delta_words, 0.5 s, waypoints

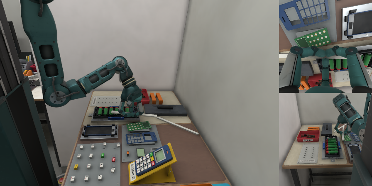R -17 449 619, -1 100 -1, -84 0 54, 7, tips 0 -9 133, 6 3 136, -16 9 136. Base. Camera 496, 3 46 89, 100 -5 0

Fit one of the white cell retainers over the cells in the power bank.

R left 82 down 1 away 51 ccw 10 tipleft 1 close 6t500506495i485491484m520489486 B500500500
